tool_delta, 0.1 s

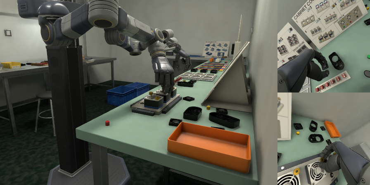R 113 196 774, 1 100 0, 26 -1 -97, 12, tips 14 32 124, 24 60 125, 6 60 125, -10 43 56, -22 42 51. L 273 169 1209, 0 100 0, -88 0 47, 22, tips 16 -28 125, 24 -65 125, 6 -65 125, -10 -40 66, -22 -40 59. Base. Camera 267, 0 26 97, 100 0 0

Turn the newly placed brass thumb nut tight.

R500500500500500500503t500500500i500500500m500502500r500500500l501499500 L500500500500500500499t500500500i500500500m500500500r500500499l501500499 B500500500
